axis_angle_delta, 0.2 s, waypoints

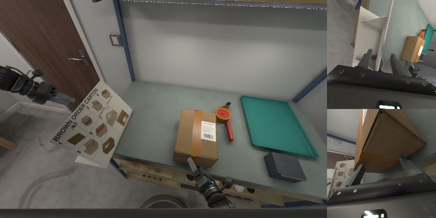R 321 -161 933, 89 22 -39, -16 -66 -73, 99. L 542 447 1151, 25 -52 -81, -16 -85 50, 51. Base. Head 0 49. Camera 128 0 1578, 65 0 -76, 0 -100 0

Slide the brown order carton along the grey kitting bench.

right position: 4.3 -0.5 -0.1; rotation: 0.68 0.44 0.59 0.8
left position: 0.0 0.0 0.0; rotation: 0.15 -0.55 -0.82 0.6
base: 0.0 0.0 0.1
head: -0.2 -0.7
